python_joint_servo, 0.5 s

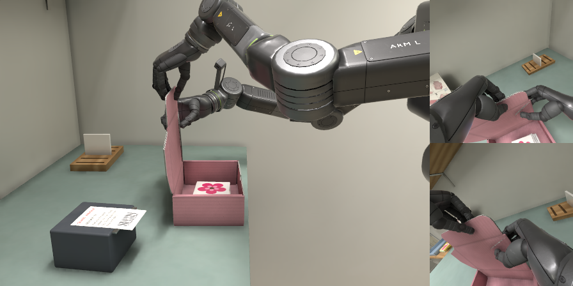R joints 42 28 -28 77 89 -43 26, 616 -106 982, 2 94 -35, 100 -1 4, 11, tips 15 34 123, 21 60 124, 4 61 124, -12 60 122, -28 61 109. L joints 80 2 -60 70 36 -84 67, 618 -70 1060, 7 -23 -97, -99 -12 -5, 0, tips 15 -39 124, 21 -51 125, 5 -52 124, -13 -51 122, -28 -51 110. Torso joints 307. Base. Camera 405 804 1200, 12 -95 -28, -99 -13 -1
right.servo_j([0.730, 0.496, -0.485, 1.352, 1.558, -0.752, 0.455])
right.gripper.move(0.011)
right.move_thumb(0.015, 0.034, 0.123)
right.move_index(0.021, 0.060, 0.124)
right.move_middle(0.004, 0.061, 0.124)
right.move_ring(-0.012, 0.060, 0.122)
right.move_little(-0.028, 0.061, 0.109)
left.servo_j([1.402, 0.028, -1.047, 1.217, 0.634, -1.467, 1.166])
left.gripper.move(0.000)
left.move_thumb(0.015, -0.039, 0.124)
left.move_index(0.021, -0.051, 0.125)
left.move_middle(0.005, -0.052, 0.124)
left.move_ring(-0.013, -0.051, 0.122)
left.move_little(-0.028, -0.051, 0.110)
torso.move(0.307)
base.move(0.000, 0.000, 0.000)

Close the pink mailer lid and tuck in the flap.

right.servo_j([0.736, 0.551, -0.489, 1.379, 1.544, -0.797, 0.465])
right.gripper.move(0.039)
right.move_thumb(0.015, 0.018, 0.124)
right.move_index(0.021, 0.072, 0.125)
right.move_middle(0.004, 0.073, 0.125)
right.move_ring(-0.012, 0.073, 0.122)
right.move_little(-0.028, 0.075, 0.109)
left.servo_j([1.395, 0.024, -1.053, 1.214, 0.630, -1.469, 1.178])
left.move_thumb(0.019, -0.068, 0.110)
left.move_index(0.019, -0.037, 0.119)
left.move_middle(0.005, -0.048, 0.122)
left.move_ring(-0.011, -0.043, 0.119)
left.move_little(-0.026, -0.048, 0.109)
